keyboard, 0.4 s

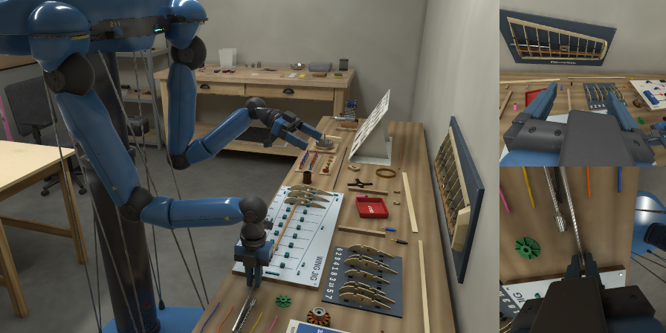R -3 735 907, 0 100 0, -95 0 30, 14. L 186 442 1227, 78 34 -52, -55 0 -83, 94. Base. Camera 752, -1 40 92, 100 2 0

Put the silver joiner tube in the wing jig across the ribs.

R> a1 f5 x14
